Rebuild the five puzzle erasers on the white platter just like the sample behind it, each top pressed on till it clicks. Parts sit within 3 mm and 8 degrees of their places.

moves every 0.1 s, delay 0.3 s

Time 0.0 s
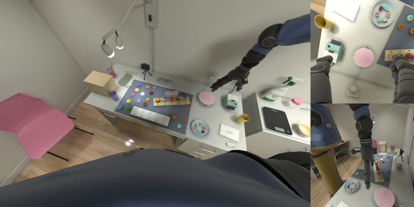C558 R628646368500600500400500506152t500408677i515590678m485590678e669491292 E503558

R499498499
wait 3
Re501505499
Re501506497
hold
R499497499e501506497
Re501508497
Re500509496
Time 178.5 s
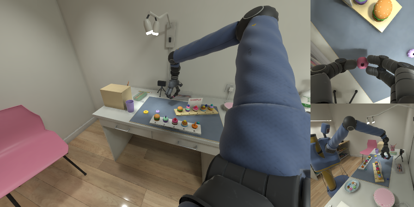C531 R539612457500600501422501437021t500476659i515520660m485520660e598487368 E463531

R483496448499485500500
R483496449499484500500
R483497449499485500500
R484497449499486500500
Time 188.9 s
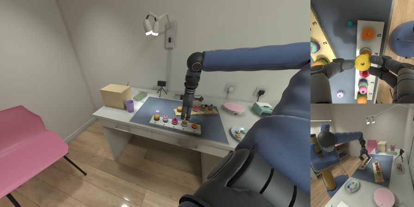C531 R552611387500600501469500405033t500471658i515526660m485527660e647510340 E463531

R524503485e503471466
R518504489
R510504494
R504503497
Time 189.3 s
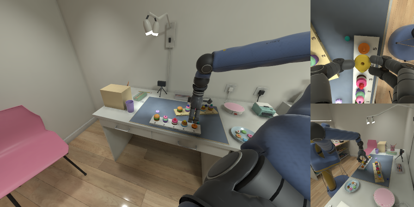C531 R563612381500600501469501405033t500471658i515526660m485527660e650495325 E463531

R500500499
hold
hold
hold
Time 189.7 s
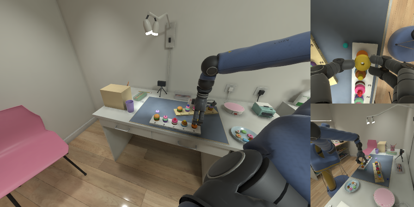C531 R567614379500600501469500405033t500471658i515526660m485527660e651492319 E463531

hold
hold
R499499499
hold
R499498498
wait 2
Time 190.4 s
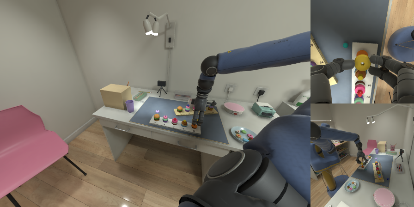C531 R567614379500600501469500405033t500471658i515526660m485527660e651492320 E463531

R500500499
R501502500
R501504500
R500505499
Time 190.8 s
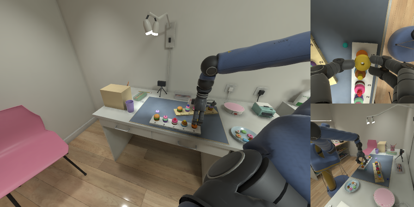C531 R567614379500600501469501405033t500471658i515526660m485527660e651492319 E463531

R500507499
R499509499
R499511499
R499511498i500497498m500498500
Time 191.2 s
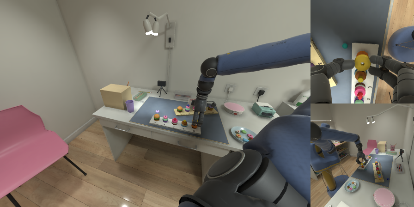C531 R567616379500600501469500405033t500471658i515526660m485527660e651493320 E463531

R500510499
R500510499
R500507499
hold
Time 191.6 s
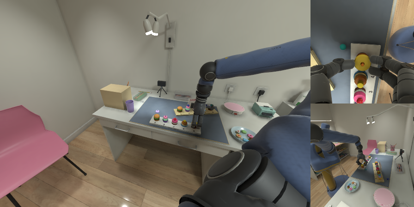C531 R567621379500600500469500405033t500471658i515526660m485527660e652496323 E463531

hold
Rt500502499i500497499
Rt500501500i500499500m500499500
Rt500499500i500501500m500501500
Rt500498500i500502500m500502500
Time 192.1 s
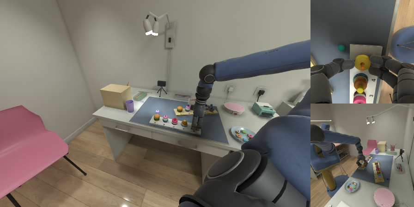C531 R567624379500600501469501405033t500471659i515527660m485527661e652498324 E463531

Rt500497500i500504500m500504500
Rt500496500i500505500m500505500
hold
hold
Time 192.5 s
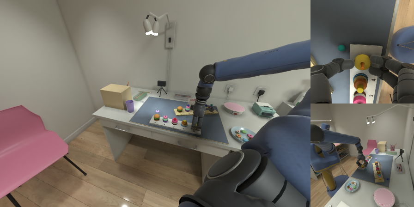C531 R567624379500600501469501405035t500470659i515528660m485528661e652498324 E463531

hold
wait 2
R499494499
R500488499500501500500t500504500i500498500m500498499
R503479502500504500500t500507500i500495500m500494499
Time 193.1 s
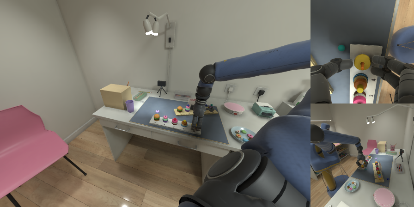C531 R567624379500600501469501405043t500466659i515532660m485532661e652498324 E463531

R506470508500508500500
R514467519500511500500i500495500m500495500
R522470530500514500500t500499500i500499500m500499500
R529477538499517500500t500497500i500499500m500499500
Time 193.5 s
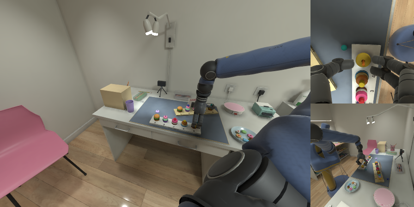C531 R568618380500600501465500406036t500471659i515529660m485529660e652495322 E463531

R532484542500518500500t500498500e492490502
R533489544500519499500t500501499i500498499m500498499e484479504
R533490543501520499500t500501500i500499500m500499500e484484508
R532490543501520499500t500503500i500498500m500498500e491497512
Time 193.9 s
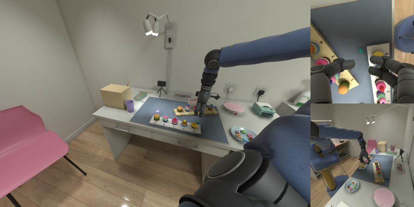C531 R578607394499600500446499416033t500471659i515527660m485526660e651490318 E463531

R533491543501519500500t500501501i500500501m500500501e495505516
R533492543501519500500t500501500i500499500m500499500
R532492543501520499500m500501500
R532492543501520499500
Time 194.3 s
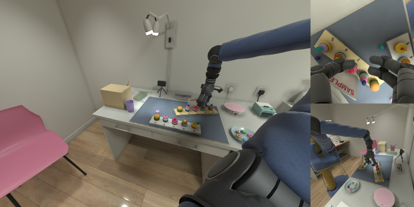C531 R592603413500600499424499435030t500473658i515525660m485525660e646484321 E463531

R532492543501519499500
R533498543501518499500
R532508542501518499500
R527523536501517499500e485514531
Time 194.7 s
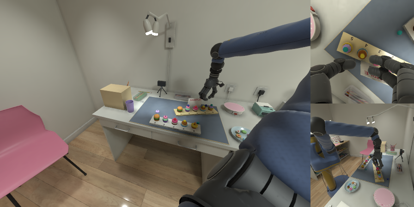C531 R606600432499600499409499459029t500473658i515525660m485525660e642487329 E463531

R521537528501516499500m500499500e487517529
R513540517501512499500e496524523
R507538508501506499500
R503529502502502499500
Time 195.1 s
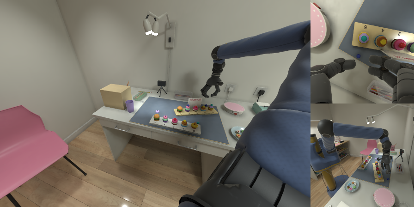C531 R618607448499600499401499484029t500473658i515525660m485525660e637492340 E463531

R500518499
R498508498501500500500
hold
hold
